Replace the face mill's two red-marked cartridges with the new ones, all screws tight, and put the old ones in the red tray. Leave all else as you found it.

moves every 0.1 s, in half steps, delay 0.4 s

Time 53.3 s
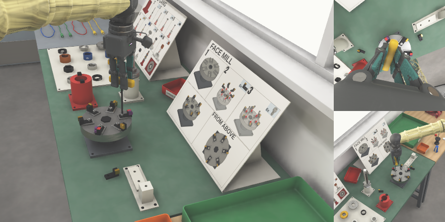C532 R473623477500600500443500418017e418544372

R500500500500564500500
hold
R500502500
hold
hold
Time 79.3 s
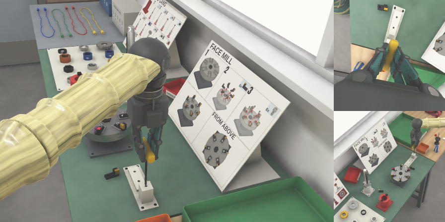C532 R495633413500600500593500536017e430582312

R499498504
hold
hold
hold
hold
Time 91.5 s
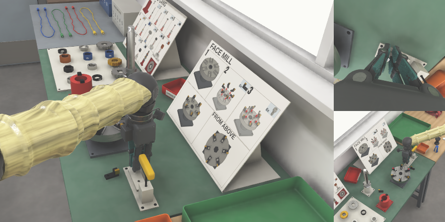C532 R489666438500600500549500413008e437580334

hold
hold
hold
R500500500500502500514
hold
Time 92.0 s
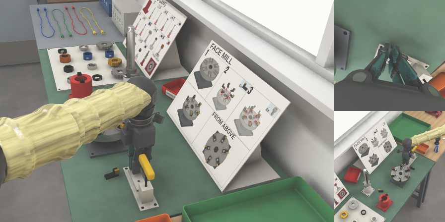C532 R489668439500600500549500413008e437581334

hold
hold
hold
hold
R500486502
R496470503500498500500
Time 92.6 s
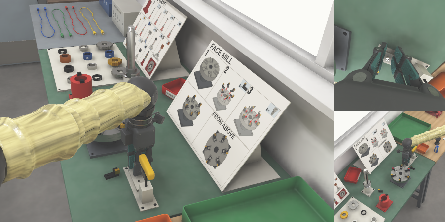C532 R489668438500600500548500412022e437581334

R487450506505490491500e489484479
R471434510512478482508
R448420518526460468500
R427414529538444456500
R417422530550436454500
R418434532557432461500
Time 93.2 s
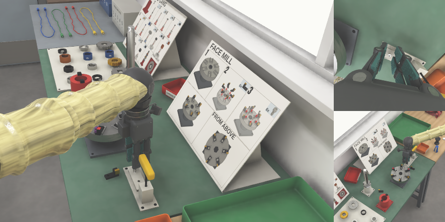C532 R486658440507600505555500417023e434577329

R425452529558436471500
R435468526553444478500
R451488521543456488500
R468504515531470493500
R487508508518484497500
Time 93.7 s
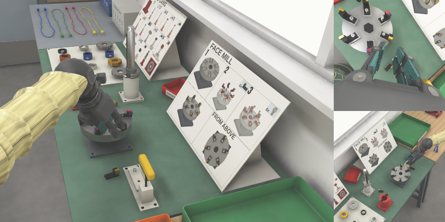C532 R463638449522575563594500466030e425584299

hold
hold
hold
hold
hold
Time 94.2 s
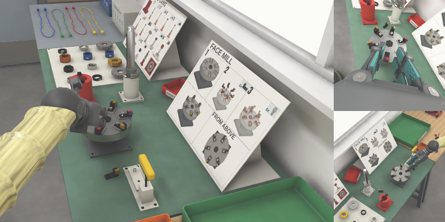C532 R458638451513561579599500484031e423596289

hold
R500500500
R500502500
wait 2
R499514510
R500528516
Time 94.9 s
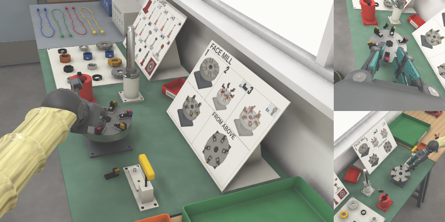C532 R458638451512560579599500485031e423597289

R503530518
R502524514
R499516508
R501508504500500500470
R500502502
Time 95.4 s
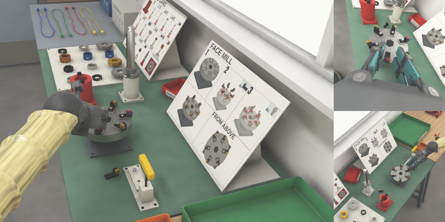C532 R458642453512560579599500485030e425597292

hold
hold
hold
hold
hold
